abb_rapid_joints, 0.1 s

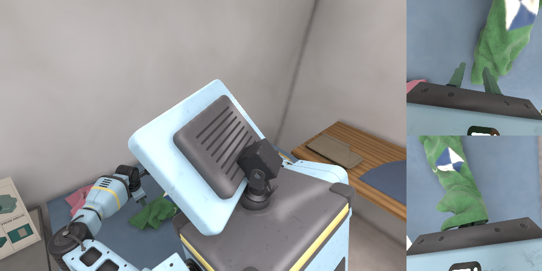R joints 84 32 -61 100 64 -87 -30, 548 -119 155, 26 24 -94, 97 -7 25, 2. L joints 99 27 -88 79 83 -74 -39, 580 121 94, 8 -17 -98, -100 1 -9, 40. Torso joints 455. Base. Camera -85 290 911, 64 -51 -57, -61 -79 2
T_ROB_R: MoveAbsJ [83.6,32.5,-60.8,100.2,63.6,-87.0,-29.8], vmax, fine, tool0;
T_ROB_R: g_MoveTo 2.5;
T_ROB_L: MoveAbsJ [98.8,27.4,-87.8,78.9,82.8,-74.0,-39.5], vmax, fine, tool0;
T_ROB_L: g_MoveTo 40.3;
Set_torso [455.4];
Set_base [0.0,0.0,0.0];

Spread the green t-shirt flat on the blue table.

T_ROB_R: g_MoveTo 0.2;
T_ROB_L: MoveAbsJ [98.2,23.9,-88.7,75.7,82.6,-75.2,-39.1], vmax, fine, tool0;
T_ROB_L: g_MoveTo 36.3;
Set_base [-0.1,-0.1,0.0];
